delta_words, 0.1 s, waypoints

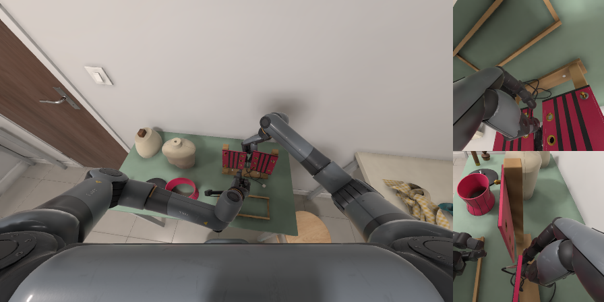R 104 627 381, -3 84 -54, -80 30 51, 0, tips 17 39 123, 24 53 126, 6 44 68, -13 42 60. L 64 625 299, 21 15 97, -30 -93 21, 5, tips 16 -31 124, 25 -62 124, 6 -44 75, -13 -40 67. Head 0 56. Camera 1575, 0 83 56, 100 0 0

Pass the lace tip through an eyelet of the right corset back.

R near 2 tipaway 0t502505499i499495498m500500501r500500500 L right 17 down 6 away 24 open 1t500500500i500500500m500500500r500500500 E498501
